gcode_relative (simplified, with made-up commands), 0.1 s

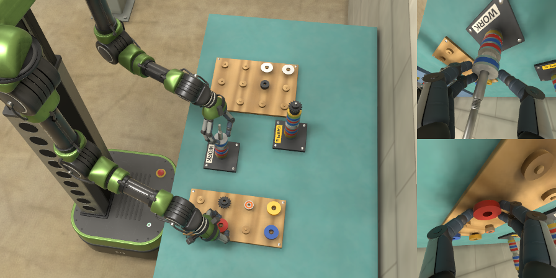R 537 -288 20, 28 41 -87, -70 70 10, 42, tips 0 -30 145, 12 29 147, -12 28 147. L 499 -9 130, 23 -44 -87, 70 70 -16, 38, tips 0 28 145, 12 -32 146, -12 -23 145. Base. Camera 673 -815 1604, -13 47 -87, 99 16 -6

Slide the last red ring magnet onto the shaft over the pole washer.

T1 G91 G1 X0.0 Y0.0 Z0.0 A0.0 B0.0 C0.0 S22.7
T1 M100 (thumb) 0.0 5.9 -2.4
T1 M100 (index) 0.0 -4.6 -1.3
T1 M100 (middle) 0.0 -5.4 -1.3
T2 G91 G1 X-5.8 Y17.4 Z-1.1 A0.0 B0.0 C0.0 S55.6
T2 M100 (thumb) 0.0 9.8 0.0
T2 M100 (index) 0.0 -6.4 0.0
T2 M100 (middle) 0.0 -14.2 0.4
